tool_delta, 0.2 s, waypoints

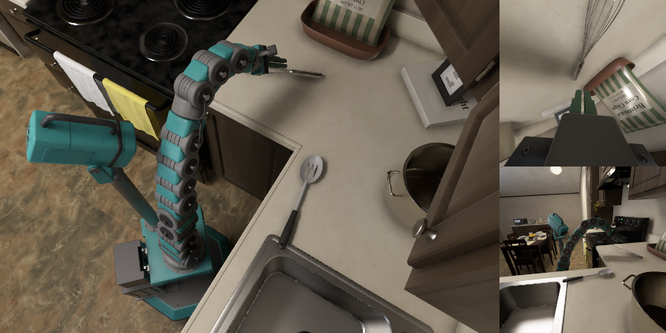R 106 916 772, 67 61 42, -10 -49 87, 5. Camera 1961, 0 91 41, 100 0 0

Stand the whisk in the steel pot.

R584535493512495467572
